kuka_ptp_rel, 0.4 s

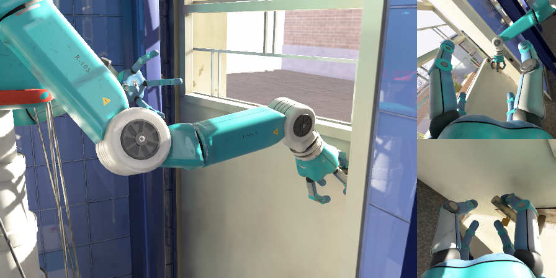R joints 28 19 -3 71 27 -55 81, 632 -328 775, 66 14 -74, 20 -98 0, 46, tips 0 -30 123, 40 0 125, 0 29 123, -30 0 123. L joints -5 6 -26 119 74 -39 27, 366 -5 957, 46 -88 9, -89 -46 -2, 126, tips 0 73 123, 73 0 123, 0 -73 123, -73 0 123. Torso joints 457. Camera 37 -975 1095, 42 87 -25, 90 -43 0

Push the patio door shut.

R: PTP_REL {A1 -5.36, A2 0.29, A3 0.38, A4 8.18, A5 -0.71, A6 -2.61, A7 1.31}
R: GRIP(46.0)
R: SET_index({index_x -6.7, index_y 0.0, index_z -1.7})
